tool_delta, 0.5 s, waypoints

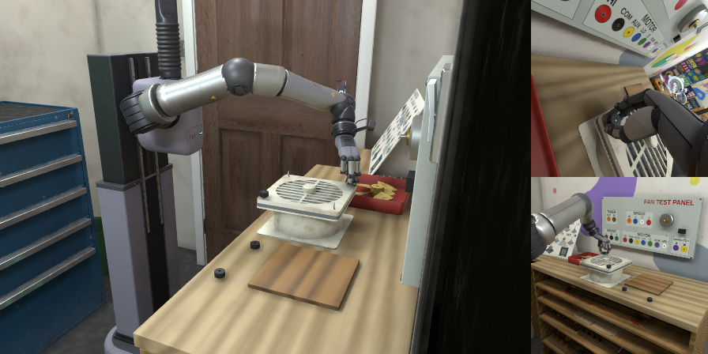R 221 356 1004, 0 100 0, 2 0 -100, 15, tips 13 25 104, 20 52 105, 5 52 105, -9 36 47. Base. Camera 463, 0 33 94, 100 0 0

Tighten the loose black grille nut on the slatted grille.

R499498499500500545486t502513496i499495498m500495497r500500501 B500500500
